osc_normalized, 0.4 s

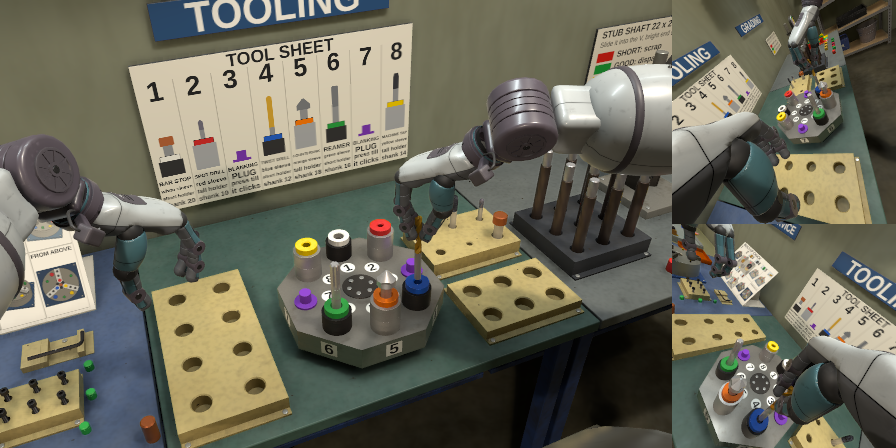R 712 -72 229, 4 2 -100, 87 49 5, 0, tips 22 50 153, 33 69 155, 9 69 154. L 727 332 247, 1 1 -100, -53 85 0, 56, tips 21 -20 153, 34 -96 155, 9 -96 155. Base. Camera 64 318 766, 77 -29 -57, -37 -93 -4

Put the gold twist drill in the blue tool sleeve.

[0.000, 0.002, -0.049, 0.000, 0.000, 0.000, 1.00, 0.000, 0.000, 0.000, 0.000, 0.000, 0.000, 0.000, 0.000, 0.000, 0.000, 0.000, 0.000, 0.000, 0.000, 0.000, 0.06, 0.000, 0.000, 0.000, 0.000, 0.000, 0.000, 0.000, 0.000, 0.000, 0.000, 0.000, 0.000]
